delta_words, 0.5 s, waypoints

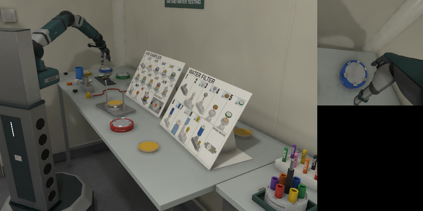R -419 475 2231, 1 100 3, 37 -3 93, 71, tips 15 -12 123, 16 104 124, 6 43 74. Base. Camera 1412, 0 36 93, 100 0 0

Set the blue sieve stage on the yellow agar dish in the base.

R left 7 down 31 away 5 ccw 1 open 1t500499499i500502500m500500499 B500500500
